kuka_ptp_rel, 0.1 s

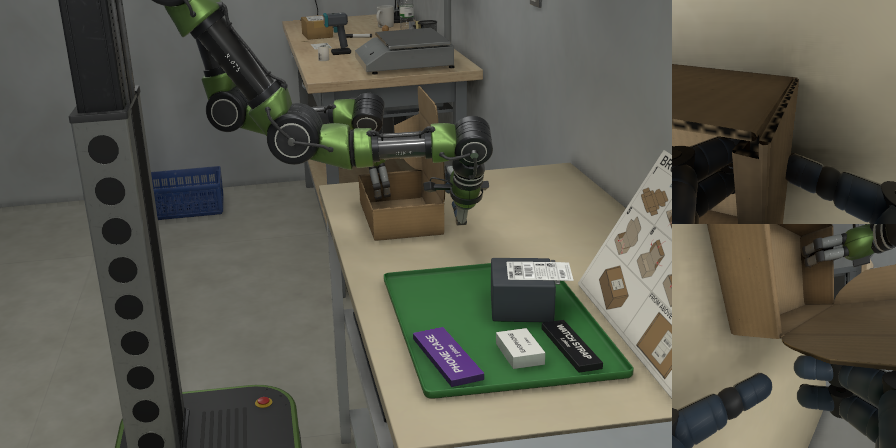R joints 11 26 66 19 -96 -99, 615 -167 927, 1 86 -50, 1 50 86, 16, tips 0 -17 129, 12 15 131, -12 16 130. L joints -19 4 90 -31 -97 -73, 498 123 830, 12 -16 -98, 2 99 -16, 2, tips 0 8 122, 12 -11 130, -12 -11 129. Torso joints 701. Base. Camera 210 -1882 1589, 8 92 -38, 99 -11 -5

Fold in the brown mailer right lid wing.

R: PTP_REL {A1 0.04, A2 -1.26, A3 1.88, A4 0.02, A5 -0.60, A6 0.17}
R: GRIP(15.4)
L: GRIP(0.0)
